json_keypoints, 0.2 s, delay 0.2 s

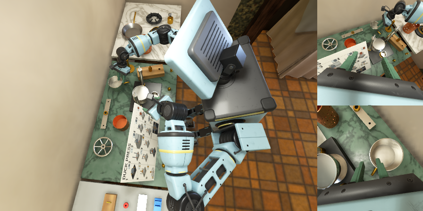R 628 -291 867, 25 38 -89, 83 -56 -1, 34. L 410 42 1143, 45 -49 -75, -74 -67 0, 70. Base. Camera 390 316 1801, -3 -37 -93, -100 8 0
{"right": {"points": [598.5, -336.4, 973.6, 606.3, -275.5, 867.1, 650.5, -305.6, 866.6]}, "left": {"points": [356.7, 100.4, 1232.7, 376.6, 11.3, 1142.6, 443.8, 71.8, 1143.0]}, "base": [0.0, 0.0, 0.000]}

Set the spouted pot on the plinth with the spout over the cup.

{"right": {"points": [601.4, -333.7, 971.5, 609.3, -272.9, 864.9, 653.5, -303.0, 864.5]}, "left": {"points": [357.4, 100.4, 1233.1, 377.2, 11.2, 1143.0, 444.6, 72.3, 1143.3]}, "base": [0.0, -0.1, 0.000]}
